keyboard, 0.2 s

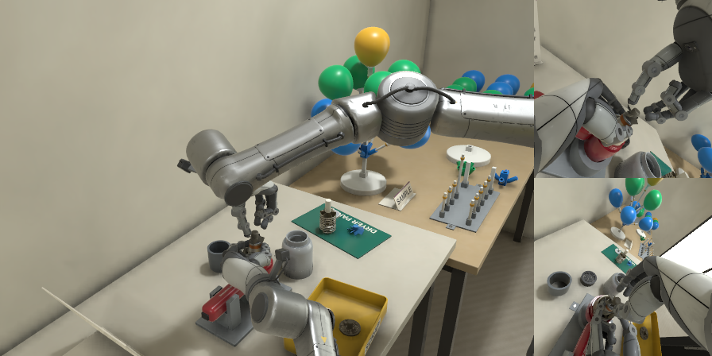R -49 545 830, 0 100 0, 64 0 77, 26, tips 15 29 134, 25 71 136, 6 71 135, -11 44 71. L -50 596 827, 28 20 94, 96 0 -29, 11, tips 15 -31 133, 17 -67 135, 7 -48 68, -11 -47 60. Base. Camera 735, -2 46 89, 100 4 0

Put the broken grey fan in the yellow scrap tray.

R> f8 q1 x1 L> x11 index 0 1 0
